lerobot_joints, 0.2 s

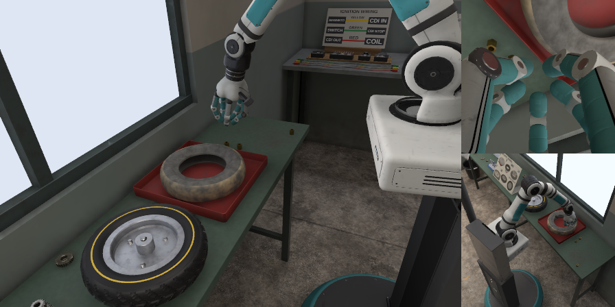R joints 18 27 113 0 26 -8, 579 -171 168, 22 -7 -97, 96 -17 23, 25, tips 0 -21 146, 20 -7 147, 12 17 147, -12 17 147, -20 -7 147. Torso joints 755. Base. Camera 289 758 611, 26 -82 -51, -96 -26 -6
{"j1.pos": 18.3, "j2.pos": 27.4, "j3.pos": 112.6, "j4.pos": 0.2, "j5.pos": 26.4, "j6.pos": -8.2, "grip.pos": 16, "thumb_x.pos": 0.0, "thumb_y.pos": -21.2, "thumb_z.pos": 146.3, "index_x.pos": 19.9, "index_y.pos": -6.7, "index_z.pos": 146.8, "middle_x.pos": 11.8, "middle_y.pos": 16.6, "middle_z.pos": 146.7, "ring_x.pos": -12.0, "ring_y.pos": 16.5, "ring_z.pos": 146.5, "little_x.pos": -19.8, "little_y.pos": -6.5, "little_z.pos": 146.5, "t1.pos": 755.2, "forward.pos": 0.0, "left.pos": 0.0, "turn_left.pos": 0.0}

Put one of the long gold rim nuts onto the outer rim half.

{"j1.pos": 23.3, "j2.pos": 33.0, "j3.pos": 104.2, "j4.pos": -0.2, "j5.pos": 35.8, "j6.pos": -6.2, "grip.pos": 16, "thumb_x.pos": 0.0, "thumb_y.pos": -21.3, "thumb_z.pos": 146.3, "index_x.pos": 19.9, "index_y.pos": -6.9, "index_z.pos": 146.1, "middle_x.pos": 12.0, "middle_y.pos": 16.8, "middle_z.pos": 146.8, "ring_x.pos": -12.3, "ring_y.pos": 16.8, "ring_z.pos": 146.7, "little_x.pos": -19.7, "little_y.pos": -6.1, "little_z.pos": 146.7, "t1.pos": 755.1, "forward.pos": 0.0, "left.pos": 0.0, "turn_left.pos": 0.0}
